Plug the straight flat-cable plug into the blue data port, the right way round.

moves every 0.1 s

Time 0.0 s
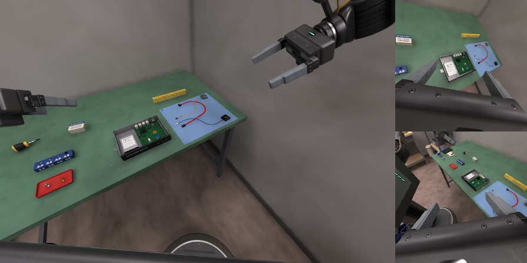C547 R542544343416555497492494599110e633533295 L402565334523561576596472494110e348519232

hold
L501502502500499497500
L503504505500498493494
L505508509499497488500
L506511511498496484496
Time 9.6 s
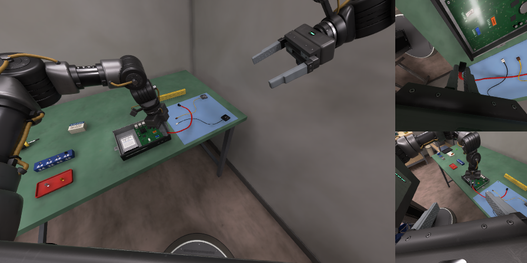C547 R542544343416555497492494599110e633533295 L465624361523597496526498596014e401543328

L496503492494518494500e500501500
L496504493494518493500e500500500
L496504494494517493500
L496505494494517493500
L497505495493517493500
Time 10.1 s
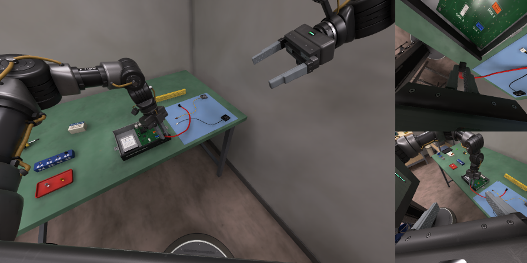C547 R542544343416555497492494599110e633533295 L463626357530593478555502583014e402544328

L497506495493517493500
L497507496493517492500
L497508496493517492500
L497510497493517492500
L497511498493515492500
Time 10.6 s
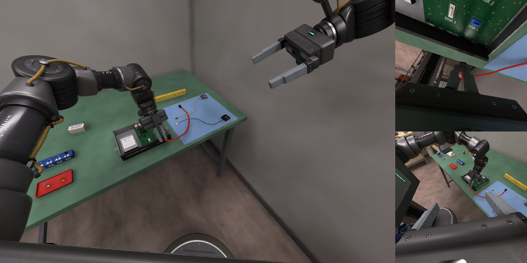C547 R542544343416555497492494599110e633533295 L461630355532584457578502562014e413546332

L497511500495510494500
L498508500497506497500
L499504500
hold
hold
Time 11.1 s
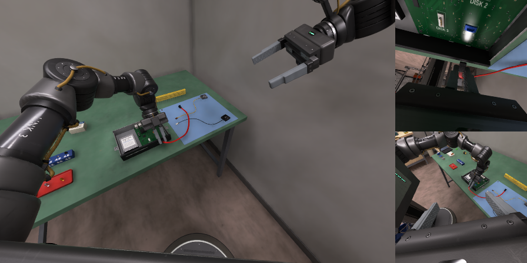C547 R542544343416555497492494599110e633533295 L461633355532580449584501554014e421548333

hold
hold
hold
L497501504500500499500
L495502508
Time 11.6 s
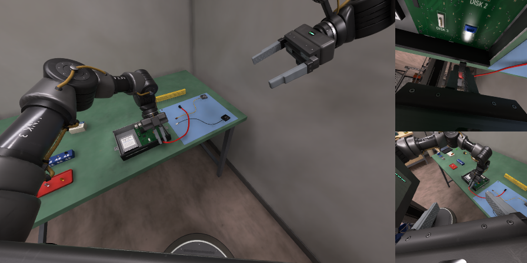C547 R542544343416555497492494599110e633533295 L460634356532580449584500554014e421549334

L496502508
L497500505
L497499505
L496498505502500501500
L496499505507500505500
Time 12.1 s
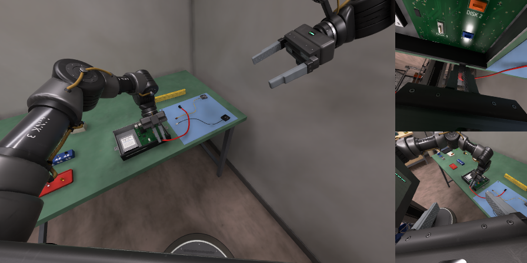C547 R542544343416555497492494599110e633533295 L459634358532580449584500554014e424549334

L496499505513500508500
L496499505516500510500
L496498506517500510500
L496499506517500511500
L496500506517500511500
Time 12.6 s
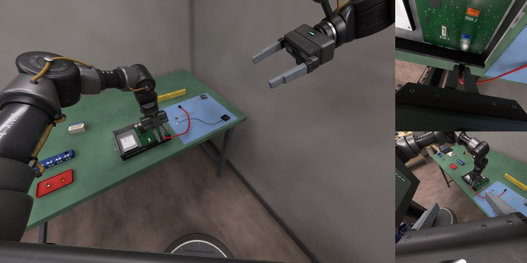C547 R542544343416555497492494599110e633533295 L458633359518594470585500553014e413543332

L497500504517500510500
L498500502517500510500
L499499502516500510500
L499499502516500510500
L499500503516500510500
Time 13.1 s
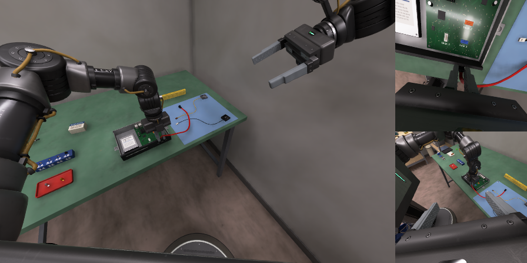C547 R542544343416555497492494599110e633533295 L457633360501600498585500553014e411539330

L498500503516500510500
L498500502515500510500
L499500501514500509500
L499500501510500506500
hold
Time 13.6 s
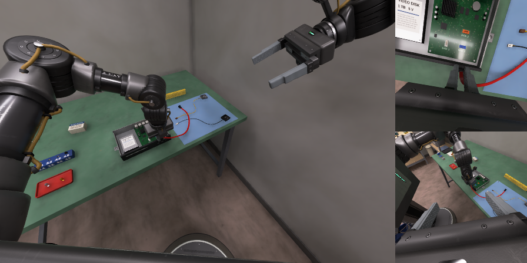C547 R542544343416555497492494599110e633533295 L457633361486596523585500553014e417536331

hold
hold
L500495499499500500493e502493499
L501490498499500500493
L500485501498500499493
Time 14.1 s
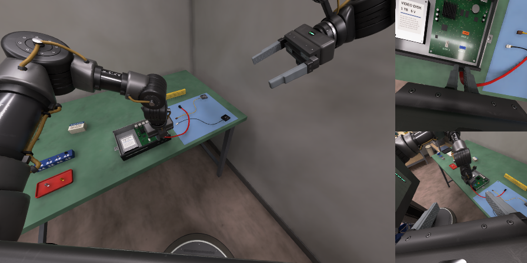C548 R542544343416555497492494599110e633533295 L457631361485596523585500553013e417534331

L496485505497500498500
L488492514496500497500
L482503522496500497500
L480512524496500498500
L484516520497500498500
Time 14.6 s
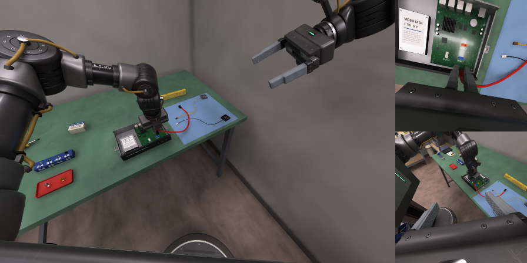C547 R542544343416555497492494599110e633533295 L451630369489598517584500554013e412534330

L491515512
L497511505
L499506501
hold
hold
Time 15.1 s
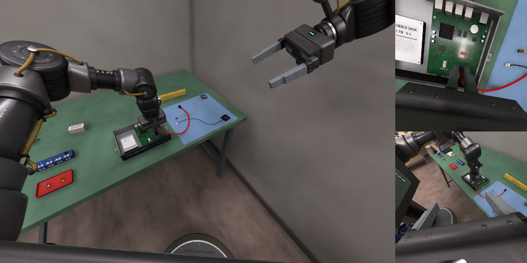C547 R542544343416555497492494599110e633533295 L448635372490598516585500553013e411538330

hold
L500500500
L500501500
L500502500
L500503500
L500505500
L500506500
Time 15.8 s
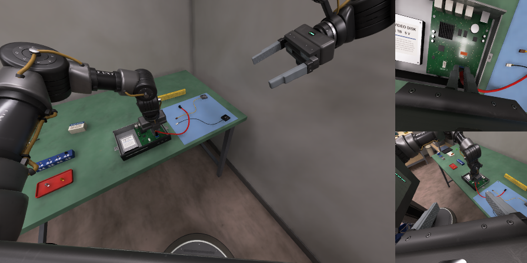C547 R542544343416555497492494599110e633533295 L448636372490598516584500554013e411539330

L500508501
L500510501
L499510501
L499510502
L500509501
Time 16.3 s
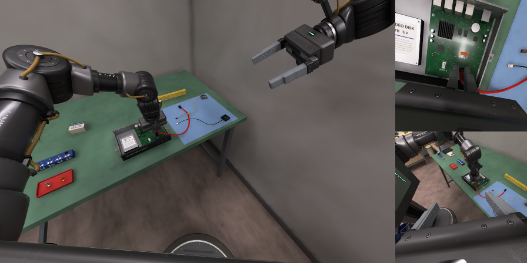C547 R542544343416555497492493599110e633533296 L448638373490598516584500554013e411541331

L500507500
hold
L500507501
hold
hold
L500502500
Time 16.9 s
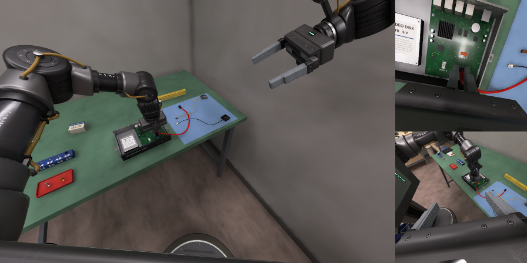C547 R542544343416555497492493599110e633533296 L448637373490598516584500554013e412541331

L500499500
L500498500
hold
hold
hold
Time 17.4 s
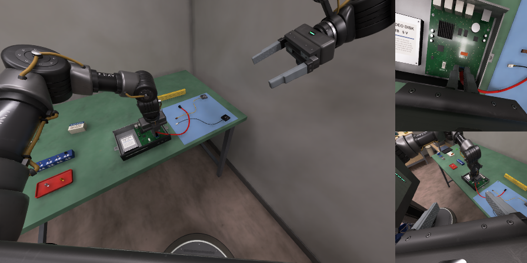C548 R542544343416555497492494599110e633533295 L448637372490598515584500554013e411540330

hold
L500502501
L500506501
L500507501
L500507501500500500521
L500504500
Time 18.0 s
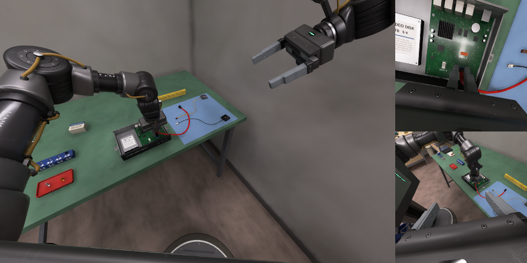C547 R542544343416555497492493599110e633533296 L448638372490598516584500554013e412541331

L500502500500500500523
L500501500
hold
hold
L500498499500500500508
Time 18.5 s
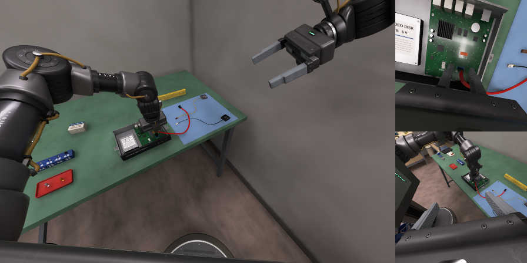C547 R542544343416555497492494599110e633533295 L448638372490598516584500554042e411541331

L499492501e501491499
L498482503500500500506
L498469503
L498460502
L499458502
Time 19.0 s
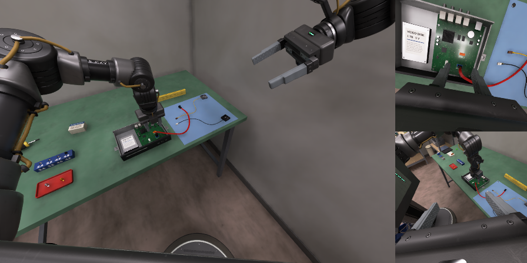C547 R542544343416555497492494599110e633533295 L448624373490598516584500554050e411533329

L499464502
L499478502499500500500
hold
hold
L500501500
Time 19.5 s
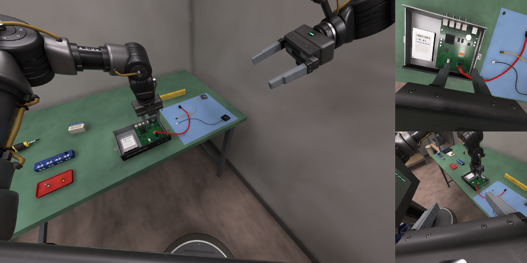C548 R542544343416555497492494599110e633533295 L447617374490598516584500554050e410527327

hold
hold
hold
hold
hold
